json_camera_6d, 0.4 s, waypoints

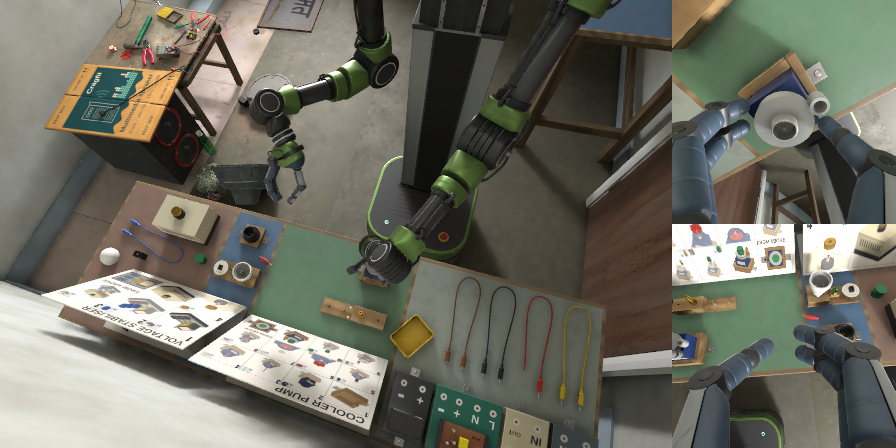R -141 -73 1021, -14 90 41, -94 -25 23, 20, tips 0 -19 146, 12 18 146, -12 18 147. L 114 115 1069, 14 37 92, -52 -76 39, 66, tips 0 42 145, 12 -40 146, -12 -41 146. Base. Camera 1912, -12 -39 -91
{"right": {"position": [-0.141, -0.073, 1.021], "rotation": [-0.313, 0.350, -0.883, -0.939, -0.252, 0.233], "gripper": 0.020, "thumb": [0.000, -0.019, 0.146], "index": [0.012, 0.018, 0.146], "middle": [-0.012, 0.018, 0.147]}, "left": {"position": [0.114, 0.115, 1.069], "rotation": [-0.844, 0.530, -0.086, -0.518, -0.763, 0.386], "gripper": 0.066, "thumb": [0.000, 0.042, 0.145], "index": [0.012, -0.040, 0.146], "middle": [-0.012, -0.041, 0.146]}, "base": [0.000, 0.000, 0.000]}

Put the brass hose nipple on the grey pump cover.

{"right": {"position": [-0.110, -0.027, 1.021], "rotation": [-0.463, 0.397, -0.792, -0.873, -0.361, 0.329], "gripper": 0.020, "thumb": [0.000, -0.019, 0.146], "index": [0.012, 0.018, 0.146], "middle": [-0.012, 0.018, 0.147]}, "left": {"position": [0.134, 0.100, 1.023], "rotation": [-0.827, 0.541, -0.153, -0.552, -0.732, 0.399], "gripper": 0.061, "thumb": [0.000, 0.038, 0.146], "index": [0.012, -0.037, 0.147], "middle": [-0.012, -0.037, 0.147]}, "base": [0.000, 0.000, 0.000]}
